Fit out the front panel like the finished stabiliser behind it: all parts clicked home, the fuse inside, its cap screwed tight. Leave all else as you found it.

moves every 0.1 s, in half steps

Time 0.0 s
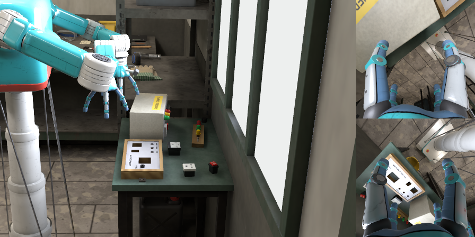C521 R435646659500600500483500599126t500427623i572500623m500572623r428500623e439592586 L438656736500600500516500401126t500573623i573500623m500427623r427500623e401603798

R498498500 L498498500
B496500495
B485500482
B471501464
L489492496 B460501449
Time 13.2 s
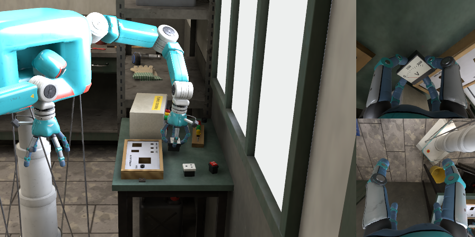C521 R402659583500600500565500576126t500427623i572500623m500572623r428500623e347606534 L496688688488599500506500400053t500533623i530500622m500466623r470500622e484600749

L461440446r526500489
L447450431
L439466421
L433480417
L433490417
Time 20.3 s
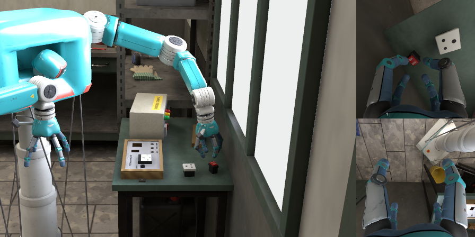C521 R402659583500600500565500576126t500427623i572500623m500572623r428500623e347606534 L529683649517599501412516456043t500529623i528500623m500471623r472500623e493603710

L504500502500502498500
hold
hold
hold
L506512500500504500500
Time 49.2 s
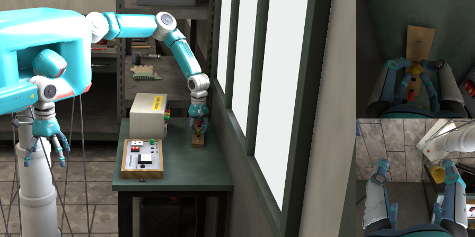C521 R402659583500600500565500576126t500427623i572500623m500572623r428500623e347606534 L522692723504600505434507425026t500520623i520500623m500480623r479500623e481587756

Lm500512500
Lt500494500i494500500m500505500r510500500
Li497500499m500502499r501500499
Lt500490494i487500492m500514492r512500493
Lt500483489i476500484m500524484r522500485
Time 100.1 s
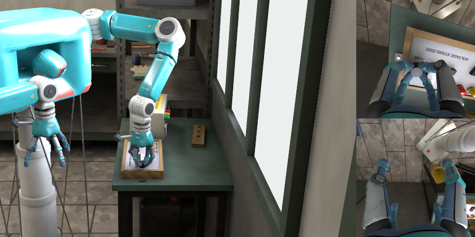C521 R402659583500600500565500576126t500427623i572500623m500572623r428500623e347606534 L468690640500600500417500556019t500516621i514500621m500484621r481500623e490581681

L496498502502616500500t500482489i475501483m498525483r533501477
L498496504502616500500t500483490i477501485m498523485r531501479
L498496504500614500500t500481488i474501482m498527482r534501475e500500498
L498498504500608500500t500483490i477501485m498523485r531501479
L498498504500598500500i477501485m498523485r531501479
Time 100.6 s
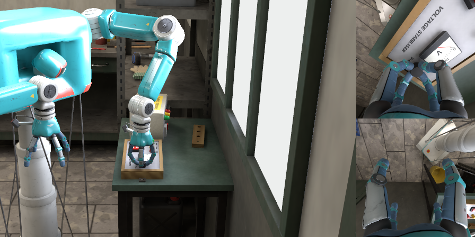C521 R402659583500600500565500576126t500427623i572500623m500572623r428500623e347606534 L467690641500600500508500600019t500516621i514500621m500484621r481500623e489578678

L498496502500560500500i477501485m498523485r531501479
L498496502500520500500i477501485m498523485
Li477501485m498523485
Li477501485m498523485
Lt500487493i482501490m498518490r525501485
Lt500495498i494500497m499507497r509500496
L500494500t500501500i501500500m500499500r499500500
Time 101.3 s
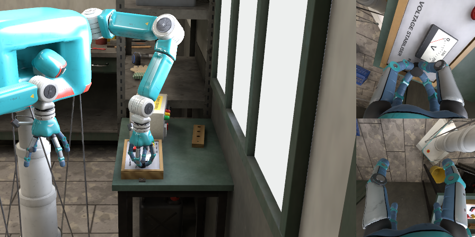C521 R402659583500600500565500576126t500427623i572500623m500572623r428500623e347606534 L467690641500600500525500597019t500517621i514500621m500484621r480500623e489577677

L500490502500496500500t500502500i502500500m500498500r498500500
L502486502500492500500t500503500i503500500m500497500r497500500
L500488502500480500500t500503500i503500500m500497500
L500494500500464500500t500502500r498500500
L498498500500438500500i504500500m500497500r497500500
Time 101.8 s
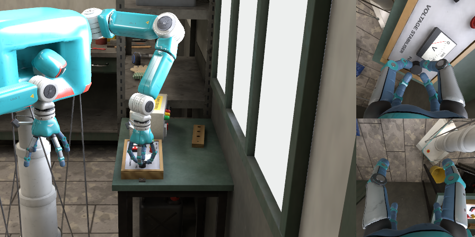C521 R402659583500600500565500576126t500427623i572500623m500572623r428500623e347606534 L467688641500600500509500600028t500521621i518500621m500480622r477500623e489577679

L498498502500412500500t500502501i505500501m500497501r498500500
L498496502500402500500t500503501i505500501m500497501
L498498502500400500500i504500501m500497501
L500498500498398498500t500503501i503500501
L500498500498398498500e504514512
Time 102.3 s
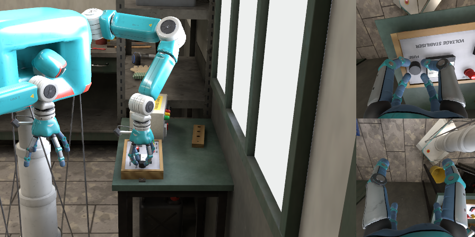C521 R402659583500600500565500576126t500427623i572500623m500572623r428500623e347606534 L468688641500600500428500569034t500524622i524500622m500476623r475500623e491581684

L498498502500398500500
L498496502500398500500
L500496502498398500500
L498498502498400500500
L498498502500404500500e502516512
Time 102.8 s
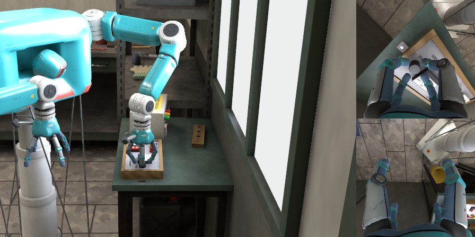C521 R402659583500600500565500576126t500427623i572500623m500572623r428500623e347606534 L468688641500600500401500489036t500525623i525500623m500476623r475500623e493586689

L498498500500412500500t500496500i496500500m500504500r504500500
L498504500500446500500t500489500i490500500m500510500r511500500
L500508502500482500500t500492497i489500496m500511496r512500496
Lt500498500i498500500m500502500r503500500
Lt500497499i494500498m500505498r505500498
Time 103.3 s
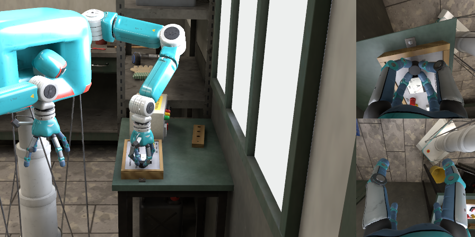C521 R402659583500600500565500576126t500427623i572500623m500572623r428500623e347606534 L468690641500600500419500441024t500519622i520500623m500481622r483500622e493589690

Lt500484493i477500488m500522489r520500489
Lt500474484i463500474m500536474r535500474
Lt500471479i459500465m500540466r538500467
Lt500477484i464500473m500534474r531500476
Lt500481488i468500478m500531479r526500481
Lr526500482
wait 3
L500500502
hold
Lt500480487i466499476m501533477r528499480
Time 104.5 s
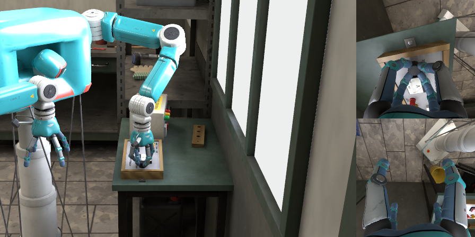C521 R402659583500600500565500576126t500427623i572500623m500572623r428500623e347606534 L468690641500600500419500442018t500515621i519500622m500483622r486500621e493589690

Lt500477484i463499471m501536472r531499475
Lt500475482i460499467m501538468r534499471
L498500502500514500500t500474481i459499465m501539466r535499470
L498502504500540500500i459499465m501539466r535499470
L498502504500568500500i459499465m501539466r535499470
L500502504500588500500e496486482
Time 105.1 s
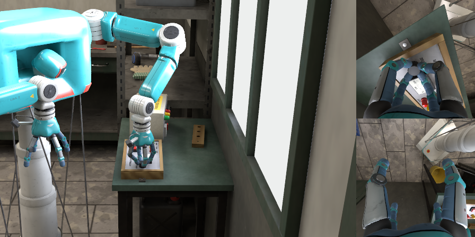C521 R402659583500600500565500576126t500427623i572500623m500572623r428500623e347606534 L468690641500600500403500475018t500514621i519500622m500483622r487500621e493588689

L500502502502598500500i459499465m501540466r535499470
L500502502502600500500i459499465m501540466r535499470
L500502502502602502500i459499465m501540466r535499470
L500502500502602502500i459499465m501540465r535499470e494482478
L500502500500602500500i459499465m501540466r535499470
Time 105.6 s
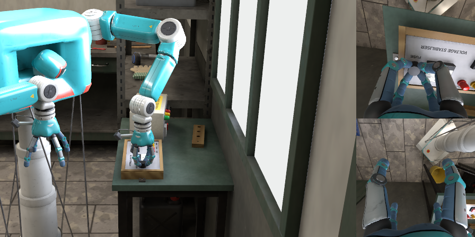C521 R402659583500600500565500576126t500427623i572500623m500572623r428500623e347606534 L468690642500600500423500564018t500514621i519500622m500483622r487500621e491582684

L500502498500602500500i459499465m502540465r535498470
L500502498502602500500i459498465m502540466r535498470
L500502498502602500500i459498465m502540465r535498470
L498502496502600500500i459498465m502539466r535498470e492486478
L498502496500596500500i459498465m502539466r535498470
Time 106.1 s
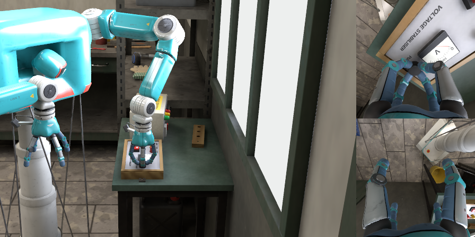C521 R402659583500600500565500576126t500427623i572500623m500572623r428500623e347606534 L469690641500600500496500600018t500515621i518500622m500483622r486500621e490578679

L498502498500574500500i460498465m502539466r535498470
L496500500500538500500t501474481i459498465m502538467r533498471
Lt501475481i457498463m502537467r530498474
Li456498463m503537469r529498476
Lt501474481i456498462m503536469r529498476
L492498502500502500500t500486492i473499485m502521487r516499490
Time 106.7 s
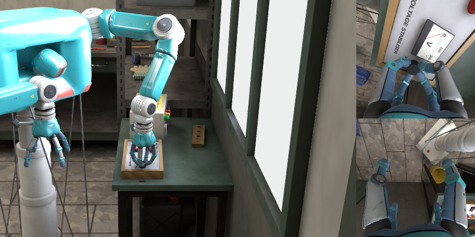C521 R402659583500600500565500576126t500427623i572500623m500572623r428500623e347606534 L469690640500600500528500596016t500514621i522500623m500485621r490500620e489577678

L492496502500496500500t500499500i499500500m500501500r501500500
L492496504500494500500t500502500i501500500m500499500r499500500
L492494502t500503500i502500500m500498500r497500500
L492492502t500503499i502500499m500497499r497500499
L494490500t500505500i503500499m500495500r492500500
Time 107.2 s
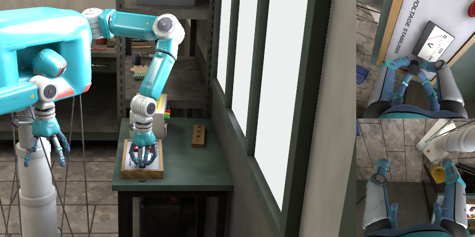C521 R402659583500600500565500576126t500427623i572500623m500572623r428500623e347606534 L469690641500600500525500597023t500518622i524500624m500481622r486500621e489577678

L496480500t500506501i502500499m500493501r490500501
L498464502i501500500m500495502r490500503
L498444502t500504501i499500500e498452506
L496422502t500502501i499500500e498436516
L494410504e498432526
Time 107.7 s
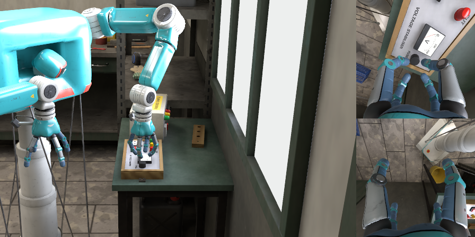C521 R402659583500600500565500576126t500427623i572500623m500572623r428500623e347606534 L468678641500600499525500597036t500524623i526500623m500475623r475500623e489567681

L494410506e496434530
L494426508e494446526
L492450510
L492474508
L496490504
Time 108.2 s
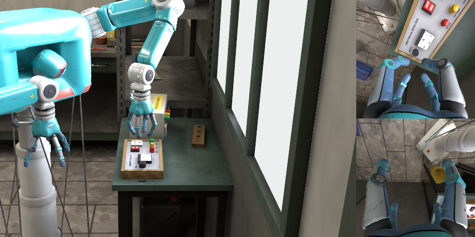C521 R402659583500600500565500576126t500427623i572500623m500572623r428500623e347606534 L467662643500600500525500597036t500525623i525500623m500475623r475500623e488554687

hold
hold
hold
hold
hold
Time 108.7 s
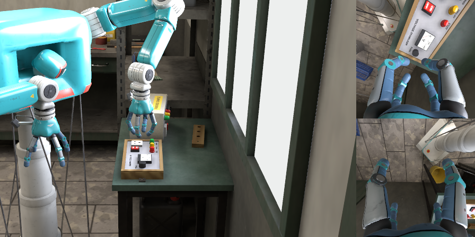C521 R402659583500600500565500576126t500427623i572500623m500572623r428500623e347606534 L467661643500600500525500597036t500525623i525500623m500475623r475500623e488554687

hold
hold
hold
hold
hold
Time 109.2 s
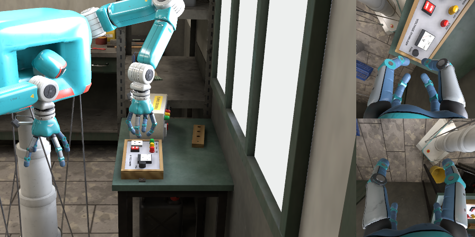C521 R402659583500600500565500576126t500427623i572500623m500572623r428500623e347606534 L467662643500600500525500597036t500525623i525500623m500475623r475500623e488554687

done
